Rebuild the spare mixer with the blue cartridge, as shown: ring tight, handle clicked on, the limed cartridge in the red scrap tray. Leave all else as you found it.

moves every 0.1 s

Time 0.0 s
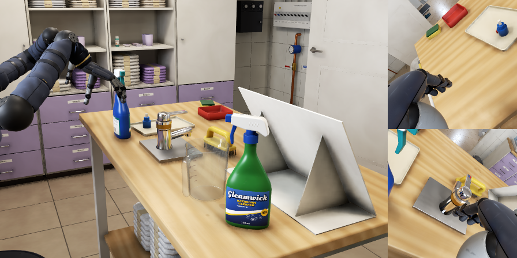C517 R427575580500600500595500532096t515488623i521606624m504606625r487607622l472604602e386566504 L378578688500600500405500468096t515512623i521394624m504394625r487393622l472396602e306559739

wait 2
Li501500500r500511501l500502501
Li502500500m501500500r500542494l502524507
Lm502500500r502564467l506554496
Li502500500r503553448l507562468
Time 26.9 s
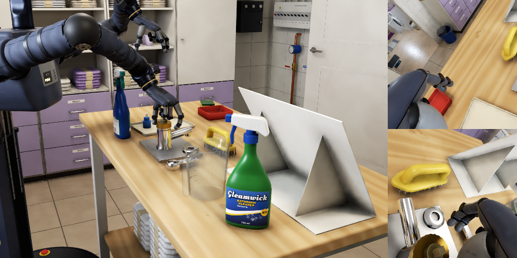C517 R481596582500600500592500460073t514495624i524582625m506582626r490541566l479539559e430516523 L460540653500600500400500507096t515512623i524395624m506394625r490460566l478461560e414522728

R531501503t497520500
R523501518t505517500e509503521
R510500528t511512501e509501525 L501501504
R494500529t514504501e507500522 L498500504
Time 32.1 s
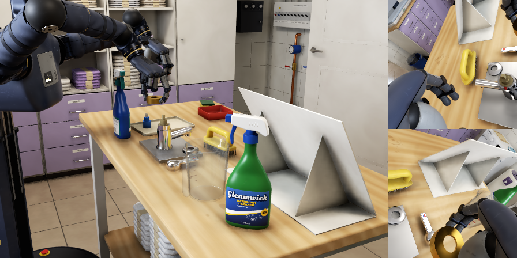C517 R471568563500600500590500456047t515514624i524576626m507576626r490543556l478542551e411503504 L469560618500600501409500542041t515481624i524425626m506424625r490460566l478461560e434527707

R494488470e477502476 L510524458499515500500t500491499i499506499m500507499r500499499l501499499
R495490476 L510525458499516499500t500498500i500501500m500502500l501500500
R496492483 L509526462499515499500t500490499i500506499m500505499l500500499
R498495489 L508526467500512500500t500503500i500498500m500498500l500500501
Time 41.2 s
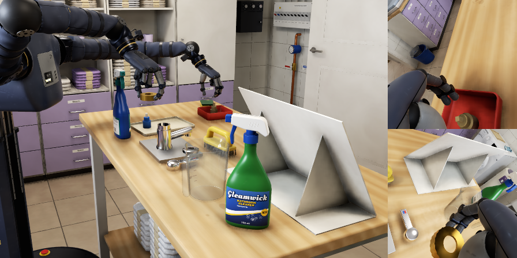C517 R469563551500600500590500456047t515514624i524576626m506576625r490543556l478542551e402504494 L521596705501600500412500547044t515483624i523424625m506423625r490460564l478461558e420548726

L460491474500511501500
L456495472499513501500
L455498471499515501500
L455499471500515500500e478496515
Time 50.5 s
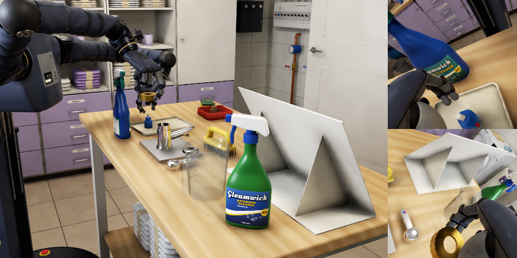C517 R469563551500600500590500456047t515514625i523575625m506575625r490543556l478542551e402505494 L454603660500600500567500574044t515483624i524424626m506424625r490459566l478461559e416552729

L500505499t500497500i500502500m500501500
L500510498t500490499i500505499m500504499r500500499l501499499
Rt501524496m500490498 L500514498t500497500i500502500m500501500r500501500l501500500
L501515498t500491498i500505499m500505499r500500498l501500499
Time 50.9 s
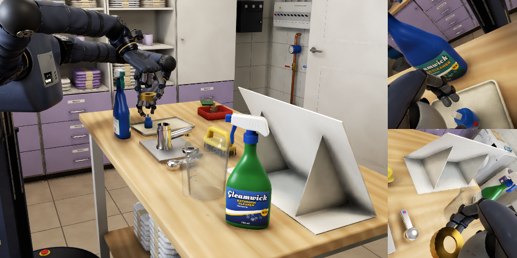C517 R469563551500600500590500456047t515514625i523576625m506575626r490543556l478542551e402505494 L454607660500600500567500574035t515477624i524427625m506426625r490460566l479461559e416554728

L501514499t500499500i500502500m500502500r500500501l500500501
L500512500t500497500i500505500m500504500
L499507500m500504501r500500501
Lt500498501i500504501
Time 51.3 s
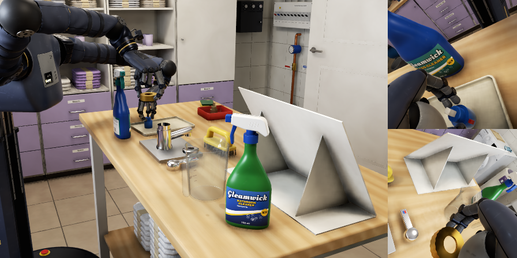C517 R469563551500600500590500456047t514514625i523576625m506576626r490543556l478542551e402505494 L454611659500600500567500574028t515474624i524432625m506431625r490460566l479461560e417556728

Lt500497500i500505500m500505500
Lt500497500i500505500m500505500
Lt500496500i500506500m500505500
Lt500496500i500505500m500505500
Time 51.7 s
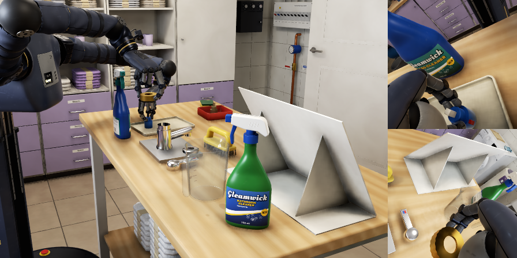C517 R469563551500600500590500456047t514514625i523576625m506576626r490543556l478542551e402505494 L454611659500600500567500574019t515471624i524437626m506436626r490460566l479461560e417556728

Lt500501500i500506500m500503500
Lt500495499i499503499m500503499
Lt501486496i499506498m500506497r500500497l500500498
L500498500t502479494i498507497m499508496l501500497
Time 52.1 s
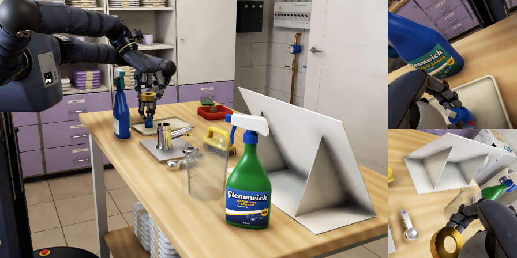C517 R469563551500600500590500456047t514514625i523576625m506576626r490543556l478542551e402505494 L454611659500600500567500574017t515471624i524440626m507438625r490460565l478461559e417556728

L500495500t502484495i499506497m499506497r500500497
L500491500t501484495i499508497m499508497r500500497l501499497
L500487500r500500497
L500482500t501486496m500508497l500500498
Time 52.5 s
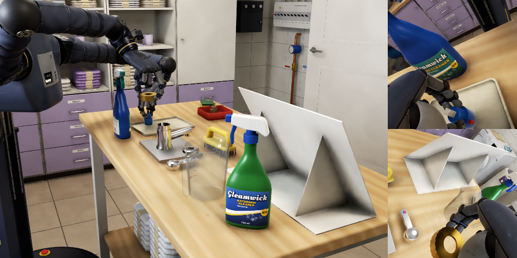C517 R469563551500600500590500456047t514514625i523576625m506576626r490543556l478542551e402505494 L454607659500600500567500574016t515469624i524440625m506438625r490460561l479460555e417555728

L500480500r500500497l500500498
L500487500
Lt501483495i498508498m500509497r500499497l500499498
Lt502481494i498509497m500510496l500499498
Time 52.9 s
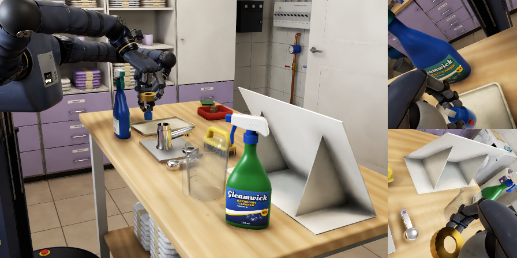C517 R469563551500600500590500456047t514514625i523576625m506576626r490543556l478542551e402505494 L454602659500600500567500574016t515469624i524440625m506438626r490459558l478460553e417553728

Lt502479493i498511497m500511496r500499498
L500499498i498511496m500511495r500499498l500499498
L502496491e506496495
L505492481500499500500r499499499
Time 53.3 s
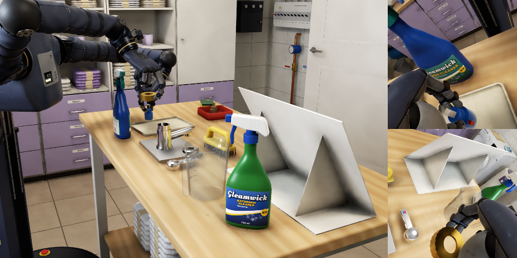C517 R469563551500600500590500456047t514514625i523576625m506576626r490543556l478542551e402504494 L455601657500600500567500574015t515469624i524440625m507438625r490458556l478458551e418553727

L509488468500496500500
L512484458500494500500
L514481453500491499500
L514480452500489499500e523492473
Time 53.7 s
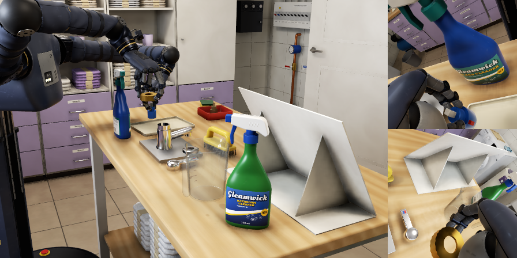C517 R469564551500600500590500456047t514514625i523576625m506576626r490543556l478542551e402504494 L461594638500600500558500581015t515470624i524441625m507438625r490458556l478458551e427552718

L514480452500488500500e522488472
Rt503523496m500489497 L514480452500488500500
L514481453500488499500
L514481453499489499500
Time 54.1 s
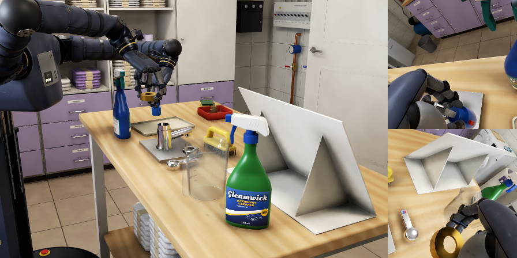C517 R469563551500600500590500456047t515514625i523576625m506575626r490543556l478542551e402504494 L467586618500600501543499590015t515470624i524441625m507438625r490458556l478458551e437547704

L512483456499490500500
L511485459500490500500e513489469
L511488463500491499500e510489472
L510492467500493499500e508492474
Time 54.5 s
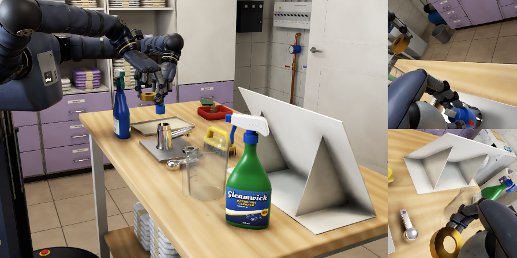C517 R469563551500600500590500456047t515514625i523576625m506575626r490543556l478542551e402504494 L472580602500600501531499595015t515470624i524441625m507438625r490458556l478458551e443543690

L509498471499495499500e506496477
Rt501524496m500490497 L507503475499497500500
L505508482500498500500
L503512489
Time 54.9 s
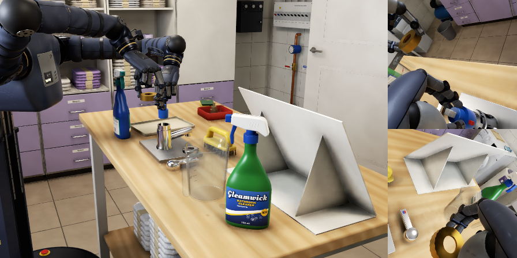C517 R469563551500600500590500456047t515514625i523576625m506575626r490543556l478542551e402504494 L476582590500600501526499597015t515470624i524441625m507438625r490458556l478458551e446542681

L501511495
L500509499
L500505500
hold
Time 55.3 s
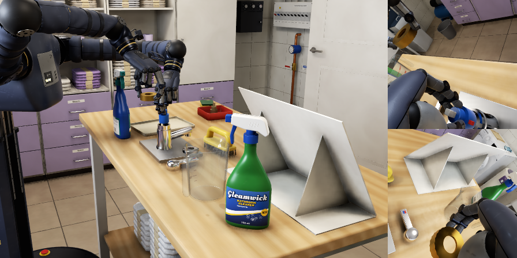C517 R469563551500600500590500456047t515514625i523576625m506575626r490543556l478542551e402504494 L476585590500600500526500597015t515470624i524441625m507438625r490458556l478458551e446545679

hold
hold
L499501501500499500500t503478492r500499500
L499503501
L499505501
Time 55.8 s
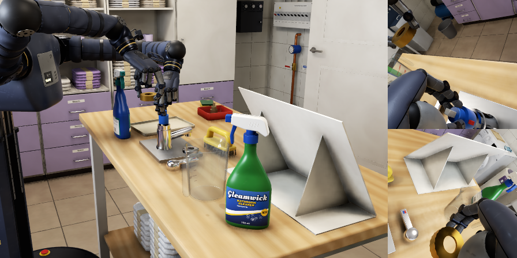C517 R469563551500600500590500456047t515514625i523576625m506575626r490543556l478542551e402504494 L476586590500600500525500597015t516469624i525440625m507438625r490457556l478458551e446545680

L500506500
Rt500524495 L500506500
L500506500
hold
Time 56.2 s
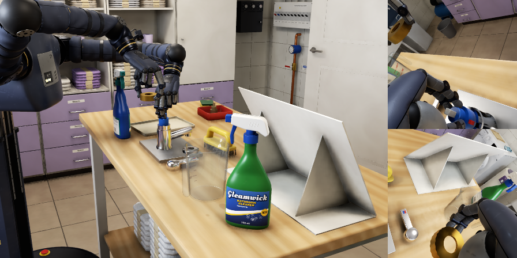C517 R469563551500600500590500456047t514514625i523576625m506576626r490543556l478542551e402504494 L476589590500600501525500597015t516469624i525440625m507438625r490457556l478458551e446547680

Rt501523496i499488498
hold
hold
L500504500
L500508500
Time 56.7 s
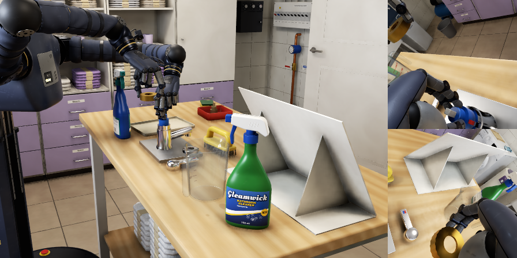C517 R469563551500600500590500456047t514514624i523576625m506576626r490543556l478542551e402504494 L476590590500600500525500597015t516469624i525440625m507438625r490457556l478458551e446547680

L499509500
L499508500
L500508500
Rt503523496m500489497 L500507500
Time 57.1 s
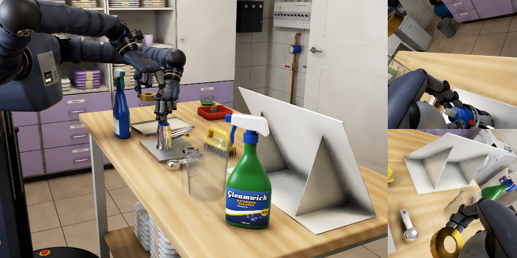C517 R469563551500600500590500456047t514514624i523576625m506576626r490543556l478542551e402504494 L476594590500600500525500597015t516469624i525440625m507438625r490457556l478458551e445549680

hold
hold
Lt502484495i498508498m499508497
Lt501494499i499503499m500503499
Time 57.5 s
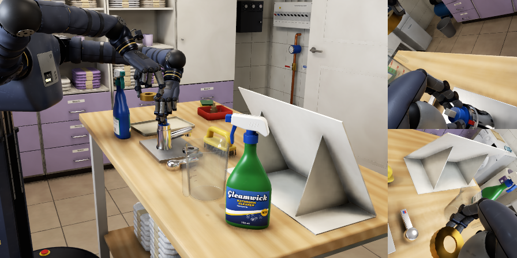C517 R469563551500600500590500456047t515514625i524576625m506575626r490543556l478542551e402504494 L476594590500600500525500597015t516470624i524440626m506438625r490457556l478458551e445550680

Lt500501500i500499500m500499500
L500501500t500502500i500498500m500498500
Lt500503500i500497500m500496500
Lt500503500i500496500m500496500
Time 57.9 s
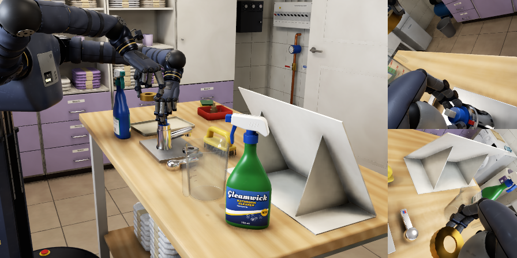C517 R469563551500600500590500456047t515514625i524576625m506575626r490543556l478542551e402504494 L476595590500600500525500597020t516472624i524438626m506436625r490457556l478458551e445550680

Lt500505500i500493500m500495500r500502503l500501504
Lt500502500r500502506l500501503
Li499496500r500500505l501502506
Lr500500503l500500503
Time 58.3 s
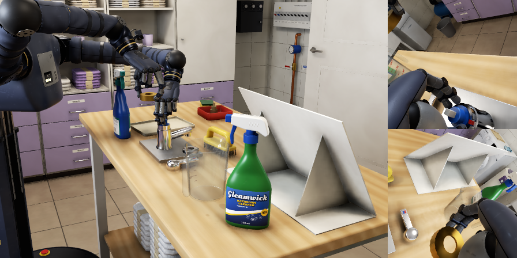C517 R469563551500600500590500456047t515514625i524576625m506575626r490543556l478542551e402504494 L476595590500600500525500597029t516476624i524431626m506431625r490459561l478460555e445550680

L499498500t500503500i499496500m500497500r500500502l500500503
L499490500t499504500i500496500m500496500r500500502l500500502e501491500
L500480500m500496500r500500502
L501473501r500500502
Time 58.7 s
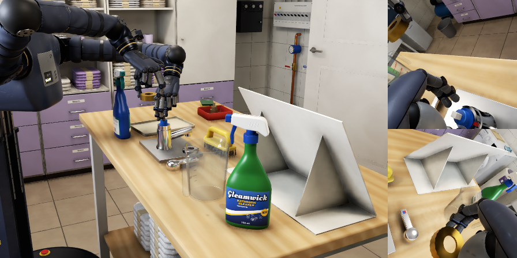C517 R469563551500600500590500456047t515514625i524576625m506575626r490543556l478542551e402504494 L476589590500600500525500597037t515479624i524427626m506427625r490459564l478460558e446547680

R500500502 L502471504t500501500l501500501
R502503509500499500500 L507475512r500500502
R504507518500497500500 L513481522r500501501
R506511529500493500500 L520489533r500501501l500501501
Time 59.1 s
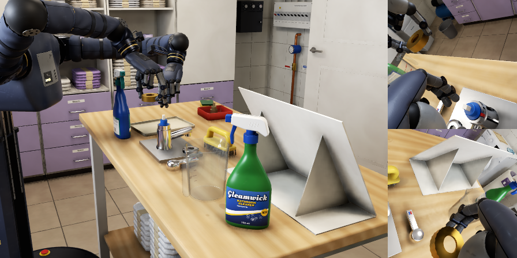C517 R470565554500600500591500458047t515514625i524576625m506575626r490543556l478542551e405504496 L479580595500600500525500597037t515479624i524427626m506427625r490459565l479460559e445542682

R507513536500489500500e520499519 L526495541e496497519
R508514538500487500500e520500520 L527500545e495498519
R507514537500487500500e520503519 L528501546e496500516
R506513534501487500500e518505518 L527503546500500500500e496502513
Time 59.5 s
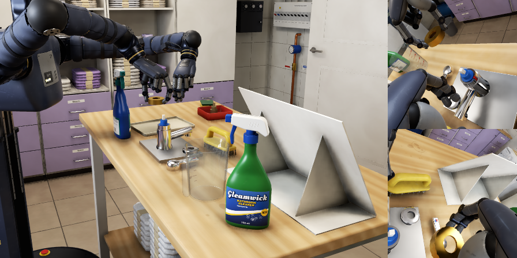C517 R473571570499600500597500475047t515514625i524576625m506575626r490543556l478542551e414505505 L490579614500600500525500597038t515479624i524427626m506427625r490460566l478461560e443542690

R506512532501488500500e517506517 L527503545e497501509
R506513530500489500500e516506517 L525503541e499500504
R506514527500490499500e515506516 L523503537e500499500
R505515523500491499500e513507514 L519502531e501498498
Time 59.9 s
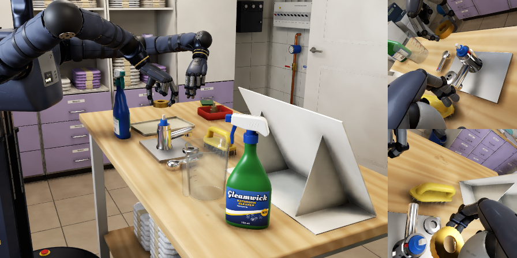C517 R475577584500600500600500492047t515514625i524576625m506575626r490543556l478542551e421507513 L501580632500600500525500597038t515479624i524427626m506427625r490460566l478461560e443542692

R503517520501493500500e511507512 L515501525
R502519513e510510509 L511501517
R501520506500499500500e508510506 L507501511
R500520503 L503500505
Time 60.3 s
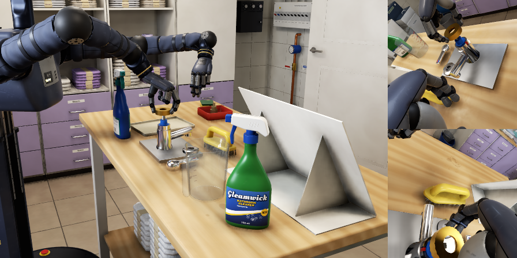C517 R476587590499600500600501498047t515514625i524576625m506575626r490543556l478542551e425511518 L506581641500600500525500597038t515479624i524427626m506427625r490460566l478461560e443541690

R500518501
R500516499 L500499500
R499514499
R499513500
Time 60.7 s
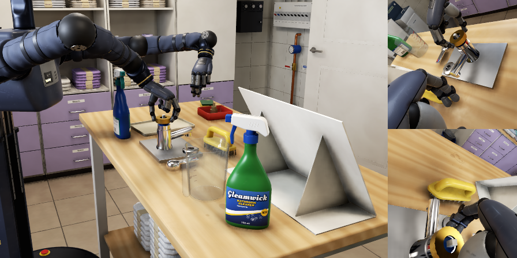C517 R476594590500600500600500498047t515514625i524576625m506575626r490543556l478542551e427515518 L506581641500600500525500597038t515479624i524427626m506427625r490460566l478461560e443541690

R500511500
R500509500
R499511500
R499511500
